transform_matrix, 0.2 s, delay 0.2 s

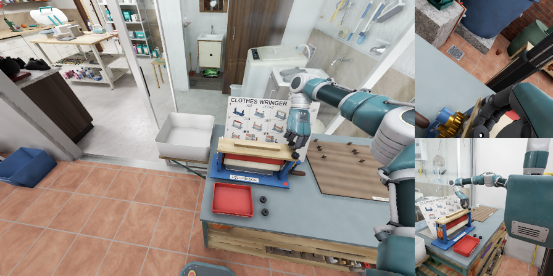R 566 -274 200, 1 0 -100, -100 1 -1, 20, tips 14 29 124, 24 63 125, 7 65 126, -10 43 56, -22 42 51. Base. Camera 135 7 633, 69 10 -72, 14 -99 0
matrix: -0.012 -1.000 0.006 0.566 -1.000 0.012 0.005 -0.274 -0.005 -0.006 -1.000 0.200; gripper: 0.020; thumb: 0.014 0.029 0.124; index: 0.024 0.063 0.125; middle: 0.007 0.065 0.126; ring: -0.010 0.043 0.056; little: -0.022 0.042 0.051
base: 0.000 0.000 0.000

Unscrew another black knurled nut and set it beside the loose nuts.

matrix: -0.705 -0.709 0.007 0.566 -0.709 0.705 0.003 -0.274 -0.007 -0.003 -1.000 0.200; gripper: 0.025; thumb: 0.014 0.027 0.124; index: 0.024 0.066 0.125; middle: 0.007 0.067 0.126; little: -0.021 0.041 0.052
base: 0.000 0.000 0.001
